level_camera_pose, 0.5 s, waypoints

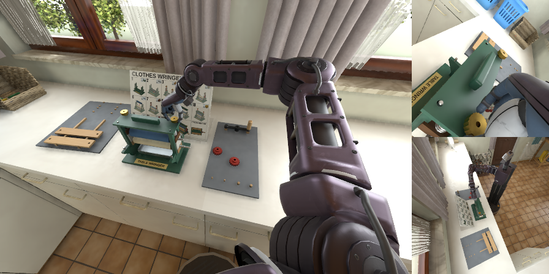R -120 352 432, 0 100 0, -97 0 23, 20, tips 13 16 105, 13 62 105, 6 36 62, -8 34 55, -18 33 50. Base. Head -28 46. Camera 560, 0 72 69, 100 0 0
R470588358500600500403500523020t500500500i500500500m500500500r500500500l500500500 B500500500 E500500

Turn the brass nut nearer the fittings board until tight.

R470588358500600500403500523000t502527491i504474492m500500497r500500498l500500498
